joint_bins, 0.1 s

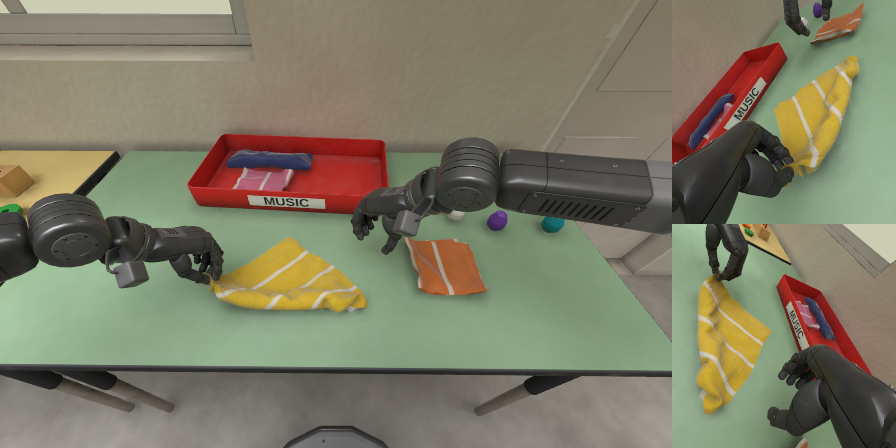R joints 106 44 -100 115 79 -49 29, 471 -72 112, -3 3 -100, 67 74 0, 40, tips 15 20 125, 21 74 126, 4 74 126, -13 75 122, -27 77 109. L joints 118 74 -122 123 86 -42 11, 419 243 67, -7 -3 -100, -77 64 4, 0, tips 15 -42 123, 21 -56 125, 4 -56 126, -13 -50 122, -27 -52 110. Torso joints 210. Base. Head 0 40. Camera 138 0 517, 68 0 -73, 0 -100 0

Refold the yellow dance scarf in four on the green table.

126 122 130 120 139 130 109 108 128 128 128 128 128 128 128 129 128 128 128 128 128 128 128 128 128 128 128 128 128 128 1 128 128 128 128 128 128 128 128 128 128 128 128 128 128 128 128 128 128 128 128 128
